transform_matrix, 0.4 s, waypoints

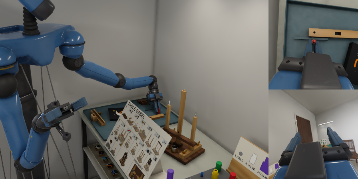R 528 -278 522, 80 -11 59, -14 -99 0, 94. L 375 724 29, 47 -37 -80, -62 -78 0, 13. Base. Camera 1115 -876 943, -47 79 -40, 85 52 3
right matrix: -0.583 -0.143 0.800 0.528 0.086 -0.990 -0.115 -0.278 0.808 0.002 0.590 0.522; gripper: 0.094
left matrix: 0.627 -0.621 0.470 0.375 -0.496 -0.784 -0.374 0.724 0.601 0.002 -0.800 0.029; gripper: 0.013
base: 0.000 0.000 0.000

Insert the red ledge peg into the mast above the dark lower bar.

left matrix: 0.731 -0.620 0.286 0.373 -0.575 -0.785 -0.230 0.726 0.367 0.004 -0.930 0.037; gripper: 0.000
